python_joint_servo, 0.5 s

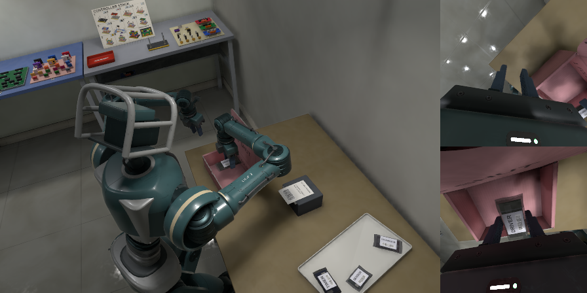R joints 93 8 -95 91 93 -85 104, 417 39 121, 0 0 -100, -37 -93 0, 47. L joints 92 62 -92 112 83 -84 57, 453 282 135, 15 2 -99, 11 -99 -1, 30. Torso joints 365. Base. Camera -228 -723 1113, 46 58 -67, 70 -70 -12
right.servo_j([1.623, 0.148, -1.667, 1.595, 1.624, -1.480, 1.821])
right.gripper.move(0.047)
left.servo_j([1.606, 1.084, -1.614, 1.954, 1.447, -1.472, 0.988])
left.gripper.move(0.030)
torso.move(0.365)
base.move(0.000, 0.000, 0.000)

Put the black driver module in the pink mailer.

right.servo_j([1.505, -0.089, -1.744, 1.251, 1.557, -1.385, 1.723])
right.gripper.move(0.042)
left.servo_j([1.608, 1.084, -1.613, 1.954, 1.450, -1.474, 0.987])
torso.move(0.364)
